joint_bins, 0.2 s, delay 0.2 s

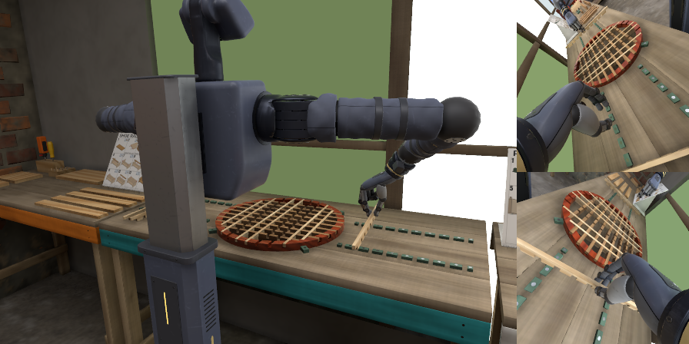R joints 88 74 -111 101 125 -56 -82, 421 -319 864, -1 -1 -100, -1 100 -1, 4, tips 15 36 125, 25 55 127, 6 56 125, -9 40 63, -20 38 55. L joints 78 77 -90 87 126 -74 -89, 450 400 914, 0 0 -100, 0 100 0, 24, tips 14 -27 124, 24 -66 126, 6 -66 125, -9 -40 66, -22 -39 59. Torso joints 690. Base. Camera -693 -573 1269, 83 50 -23, 50 -86 -4

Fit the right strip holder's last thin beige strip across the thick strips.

134 105 118 140 114 150 162 0 128 128 128 128 128 128 128 128 128 128 128 128 128 128 128 127 128 128 128 128 129 127 64 128 128 128 128 128 128 128 128 128 128 128 128 128 128 128 129 128 128 128
